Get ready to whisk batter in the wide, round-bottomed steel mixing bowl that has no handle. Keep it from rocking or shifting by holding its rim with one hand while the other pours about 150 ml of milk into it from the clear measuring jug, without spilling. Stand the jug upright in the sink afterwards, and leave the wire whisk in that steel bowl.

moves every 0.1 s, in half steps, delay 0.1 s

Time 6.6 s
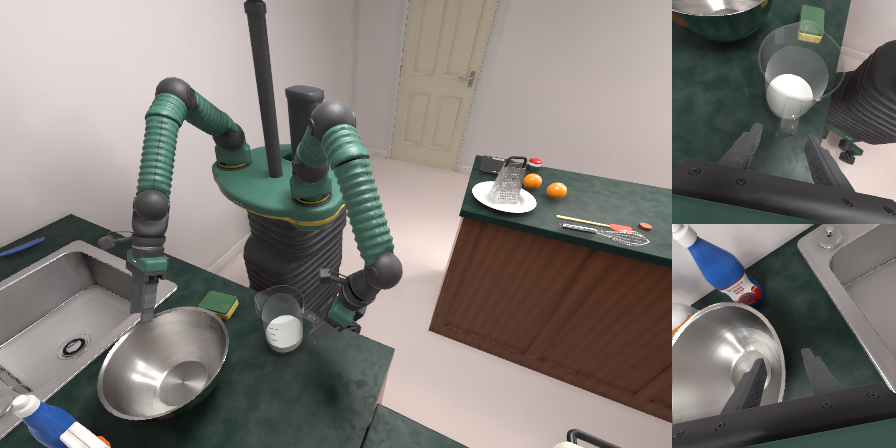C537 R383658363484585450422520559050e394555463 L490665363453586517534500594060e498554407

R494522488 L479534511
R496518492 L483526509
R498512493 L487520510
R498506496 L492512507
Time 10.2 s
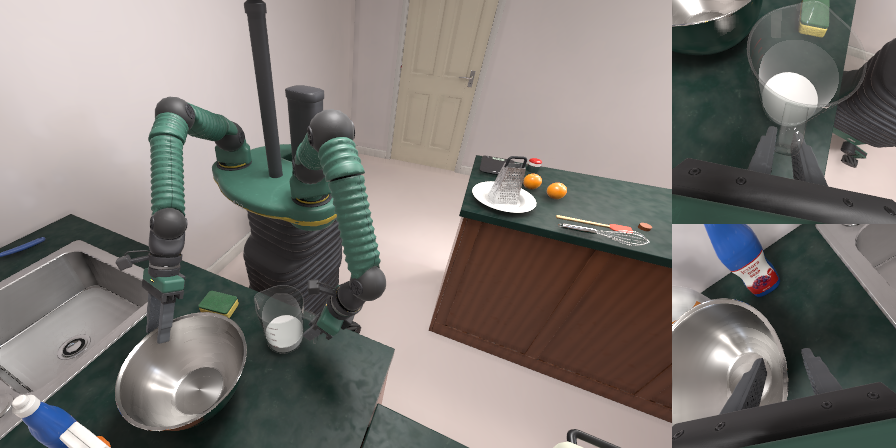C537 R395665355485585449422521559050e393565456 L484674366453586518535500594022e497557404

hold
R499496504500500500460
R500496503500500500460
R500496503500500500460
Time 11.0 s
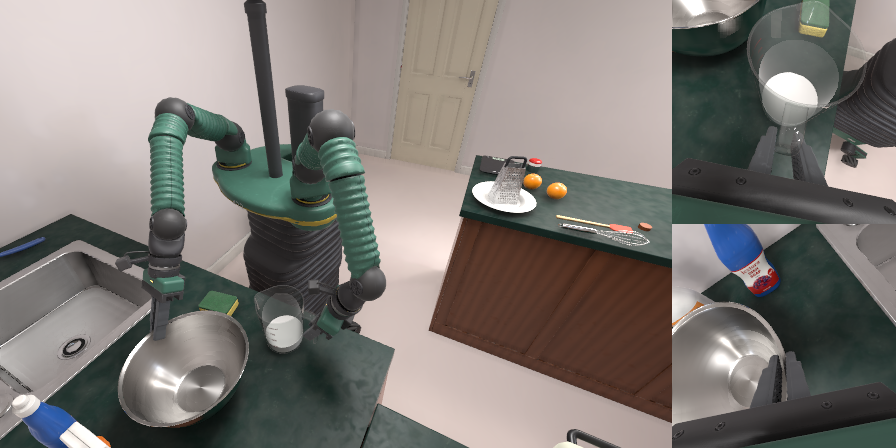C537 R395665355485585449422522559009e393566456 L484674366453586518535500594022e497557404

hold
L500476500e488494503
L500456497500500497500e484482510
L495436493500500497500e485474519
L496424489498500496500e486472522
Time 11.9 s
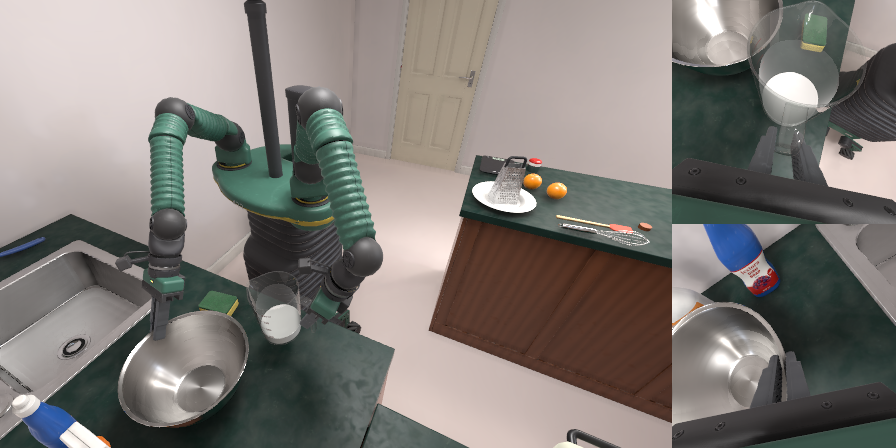C537 R395665355485585449422522559009e393566456 L484653360459590516535500594022e491547412

L484412452494502482500
L482420445490500480500
L481434437488500476500
L480446431489500471500
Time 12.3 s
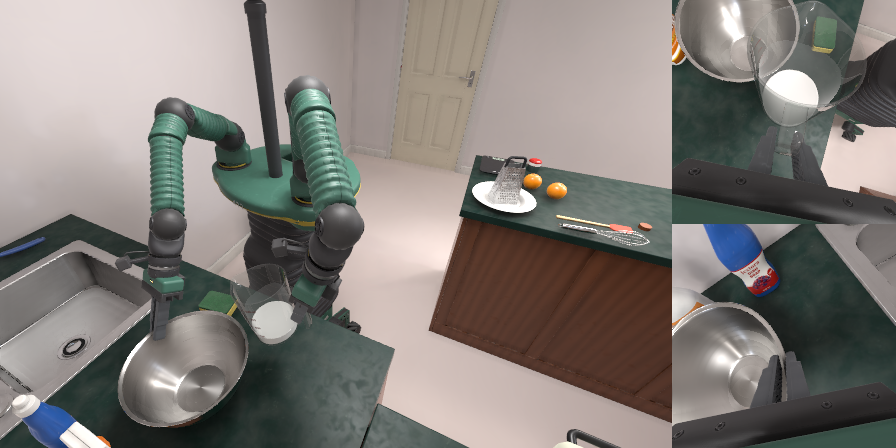C537 R395665355485585449422522559009e393566456 L481635350472595511536500593022e484544415

L475460427488502470500
L475472425486502469500
L475482427486500469500
L476490433486500469500
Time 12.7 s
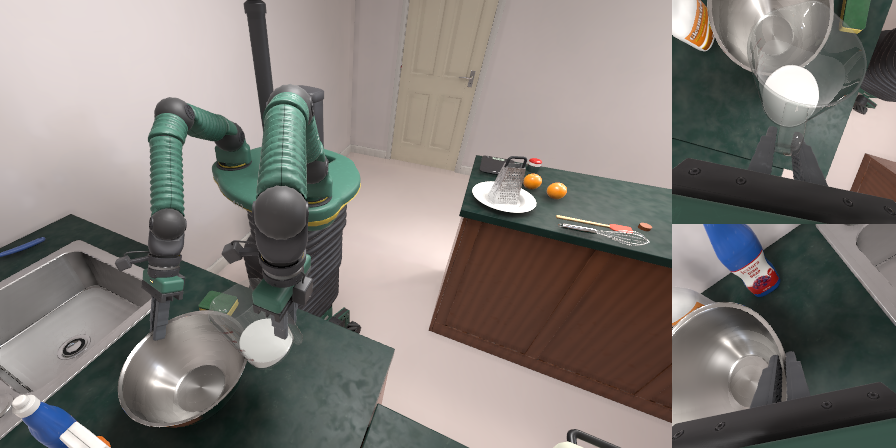C537 R395665355485585449422522559009e393566456 L476627333496600503536499593022e475548410

L478498444486502469500
L479502456486502469500
L482502471488502473500
L484500485490502477500
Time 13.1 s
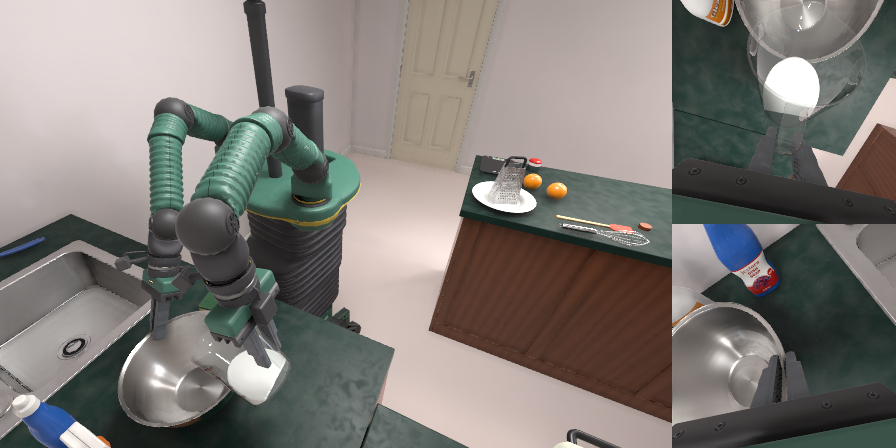C537 R395665355485585449422522559009e393566456 L472627320521598493536499593022e465557404

L488500496492500481500
L492500504494500485500
L495500509497500490500
L497496508498500496500
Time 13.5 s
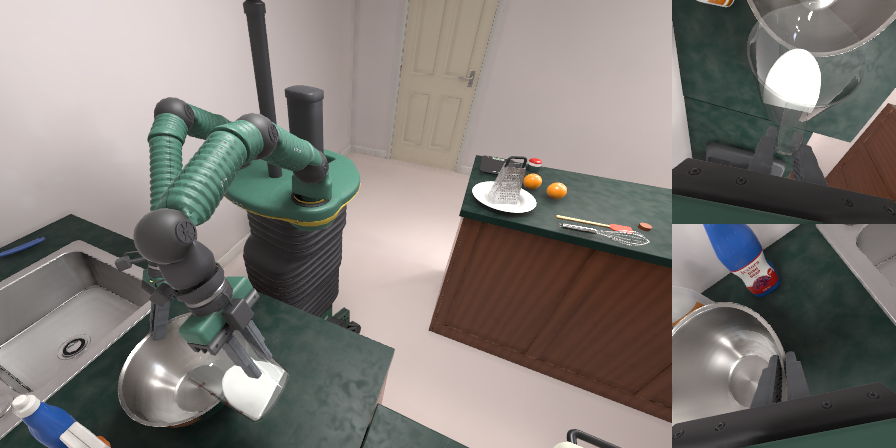C537 R395665355485585449422522559009e393566456 L469628317536592486537500593022e458559405

hold
L501496506500500500500
hold
L499494504
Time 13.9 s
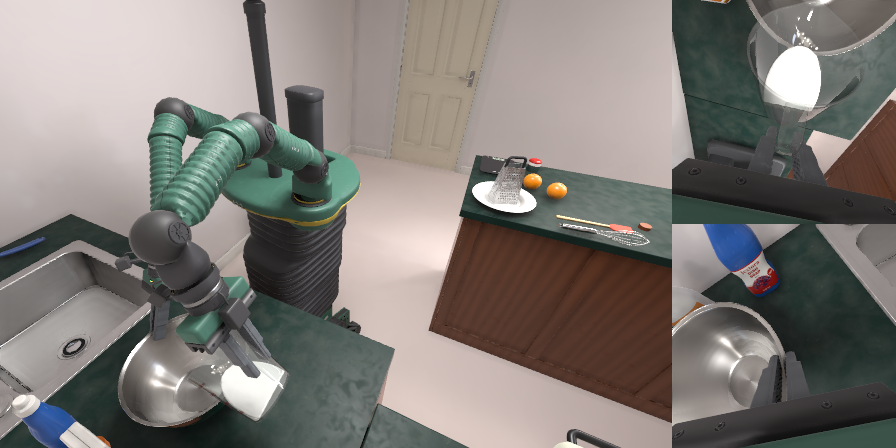C537 R395665355485585449422522559009e393566456 L468628318538592486537500593022e457559405

hold
hold
hold
hold
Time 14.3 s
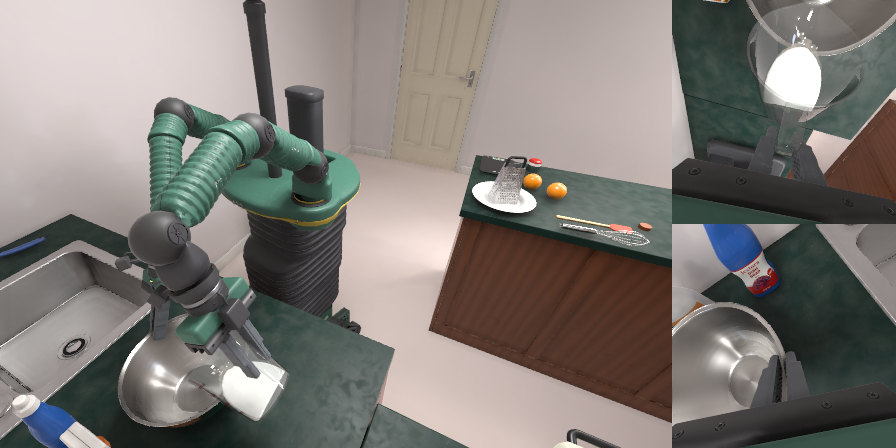C537 R395665355485585449422522559009e393566456 L468628317538591486537499593022e456559405

L499494507
L501494508
hold
hold
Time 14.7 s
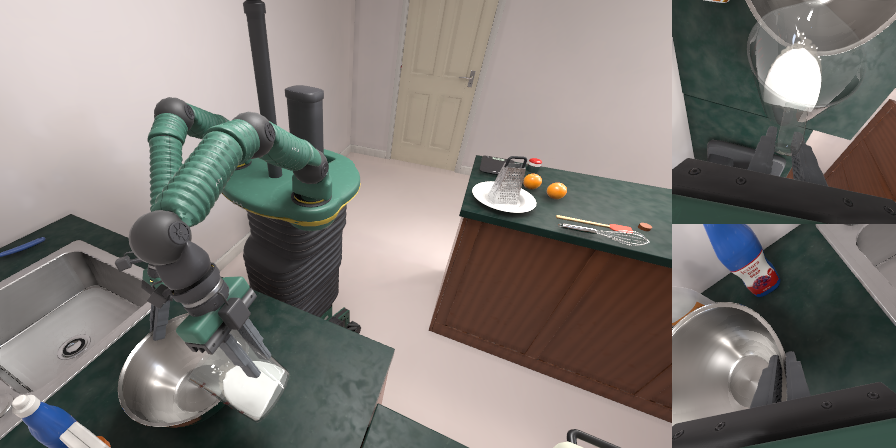C537 R395665355485585449422522559009e393566456 L468628318538591486537499593022e456559405

hold
hold
hold
hold
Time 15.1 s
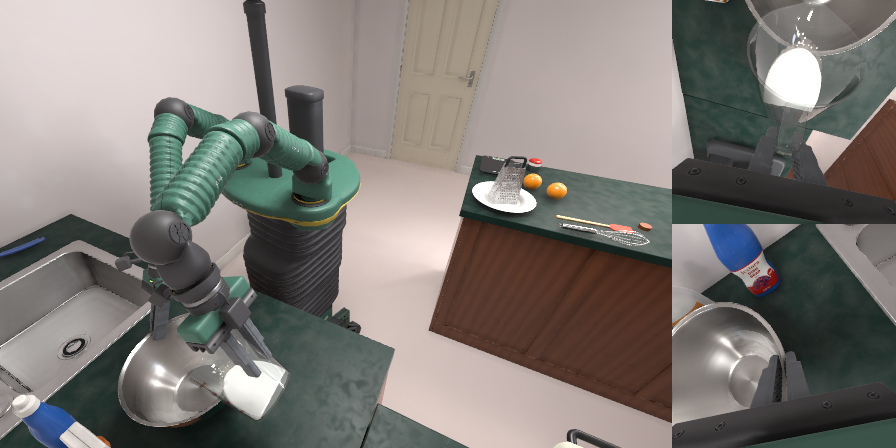C537 R395665355485585449422522559009e393566456 L468628318538591486537499593022e457559405

hold
hold
hold
hold
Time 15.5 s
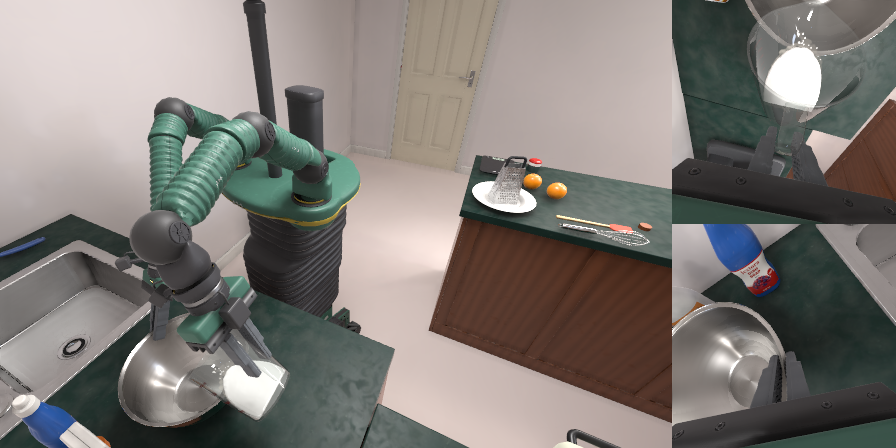C537 R395665355485585449422522559009e393566456 L468628318538591486537499593022e457559405

hold
hold
hold
hold
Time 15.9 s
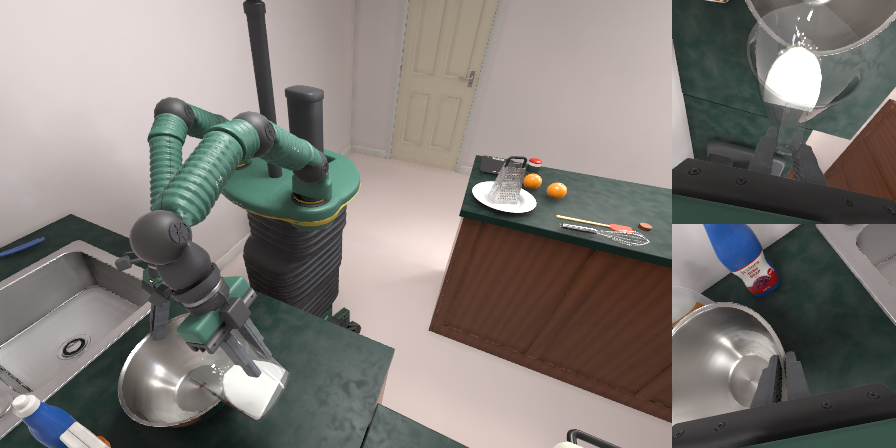C537 R395665355485585449422522559009e393566456 L468628318538591486537499593022e457559405

hold
hold
hold
hold
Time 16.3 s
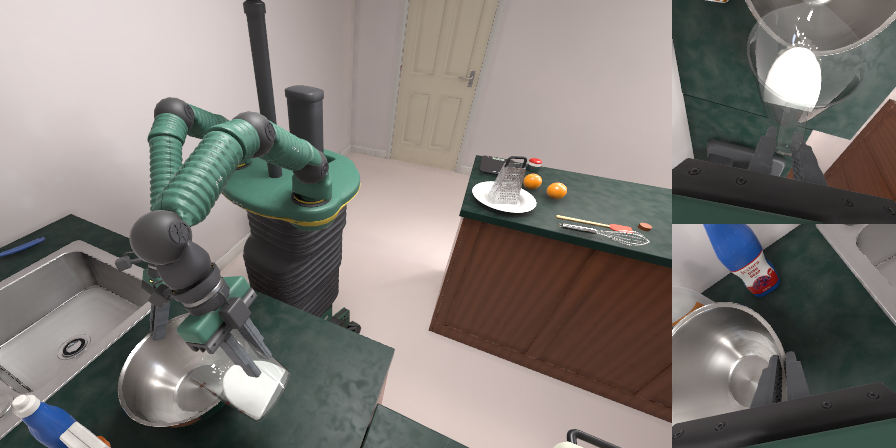C537 R395665355485585449422522559009e393566456 L468628318538591486537499593022e457559405

hold
hold
hold
hold
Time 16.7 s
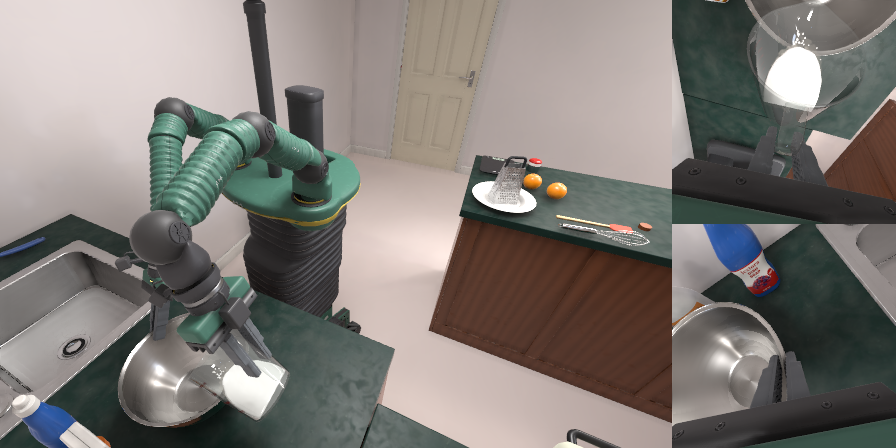C537 R395665355485585449422522559009e393566456 L468628318538591486537499593022e457559405

hold
hold
hold
hold
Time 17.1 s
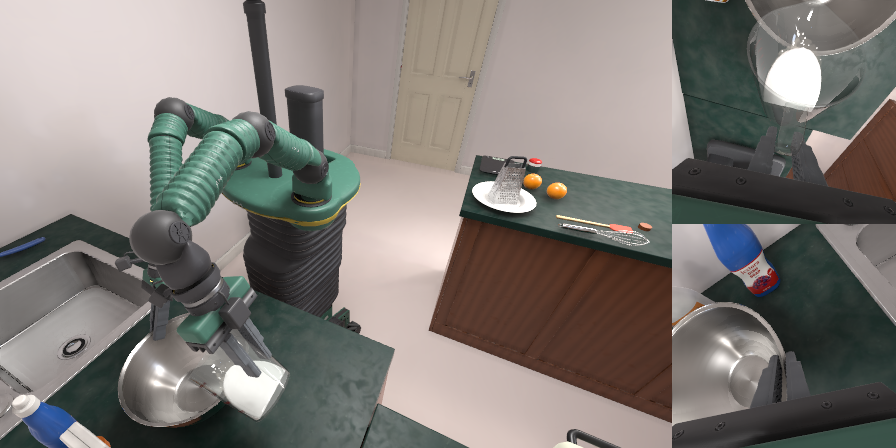C537 R395665355485585449422522559009e393566456 L468628318538591486537499593022e457559405

hold
hold
hold
hold
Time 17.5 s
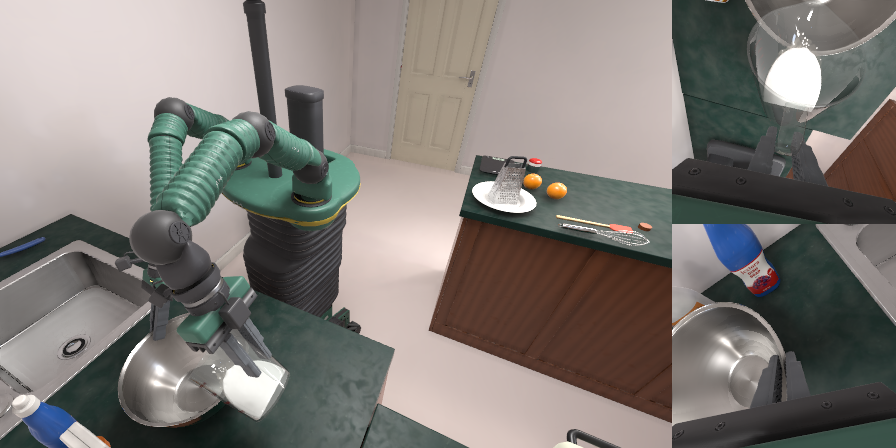C537 R395665355485585449422522559009e393566456 L468628318538591486537499593022e457559405

hold
hold
L494492508497500495500
L488488509494502488500
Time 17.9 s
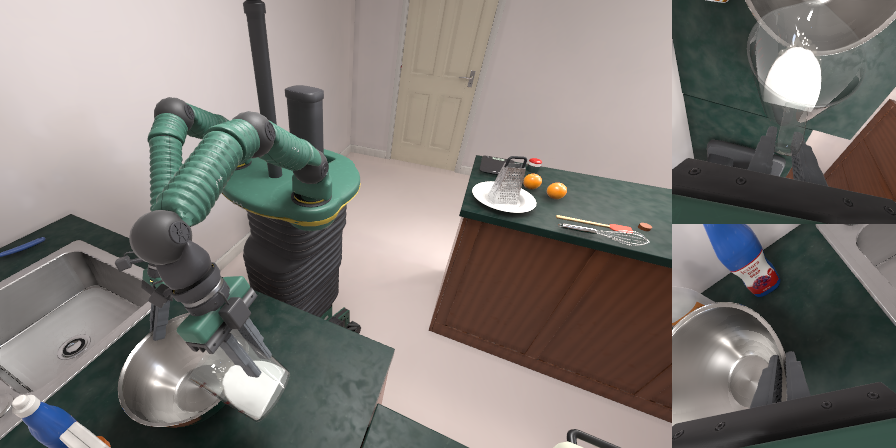C537 R395665355485585449422522559009e393566456 L468628318538591486537499593022e457559405

L483486509492502484500
L484488510492500484500
L486490512495500486500
L490490510496500489500
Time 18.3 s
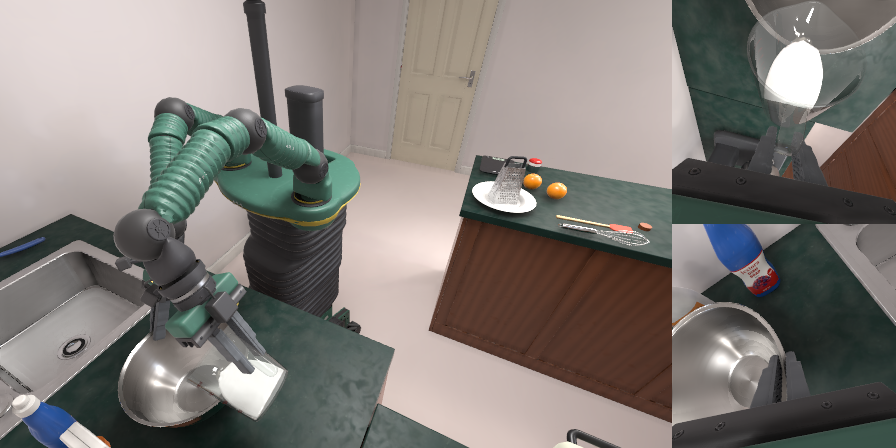C537 R395665355485585449422522559009e393566456 L466627319547586481537500593022e451558409

L492490507496500492500
L494492508498500493500
L494490508498500493500
L494490508498500493500
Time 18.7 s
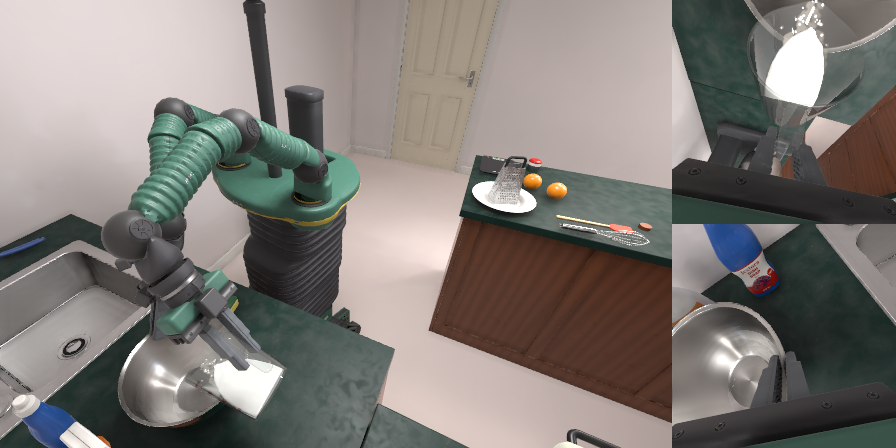C537 R395665355485585449422522559009e393566456 L464626320553582479537500593022e448559410

L494492508497500495500
L492492507497500495500
L491490508498500493500
L491490508498500493500
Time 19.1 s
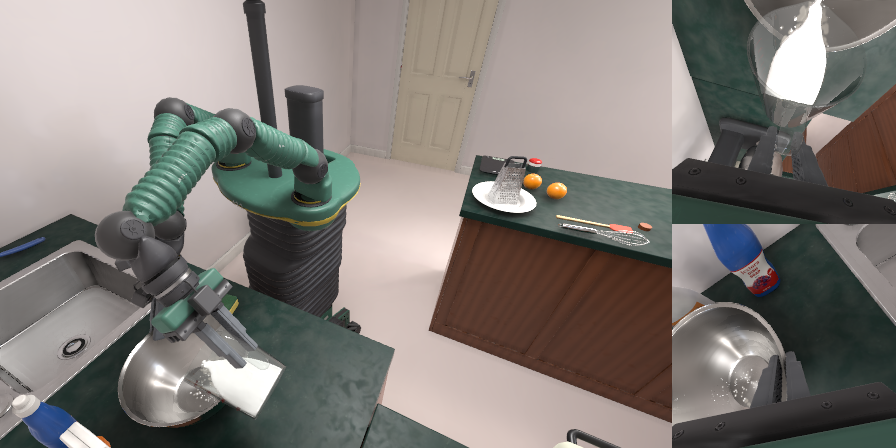C537 R395665355485585449422522559009e393566456 L462625320557579477538500593022e445559411

L494490508496500492500
L494490508496500492500
L491492508497500495500
L491492508497500495500
